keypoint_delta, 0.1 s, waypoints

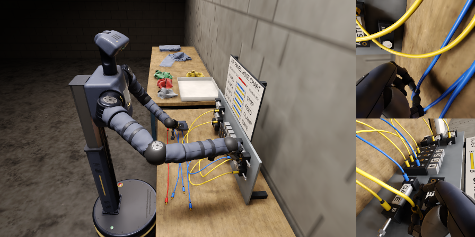R 318 746 768, 57 82 -5, -6 10 99, 1, tips 17 35 105, 23 57 107, 6 45 62, -10 43 56, -22 41 51. L 45 960 1318, -6 73 68, -100 0 -9, 3, tips 17 -34 107, 18 -58 109, 6 -45 63, -10 -43 56, -22 -42 50. Base. Camera 989, 1 54 84, 100 -1 0

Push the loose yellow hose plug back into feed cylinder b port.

R500501500500500505501499496t504517491i499483488m500500500r500500500l501501499 L499499501506502499497502498t502488494i502512494m500500500r500500500l501501501 B500500500
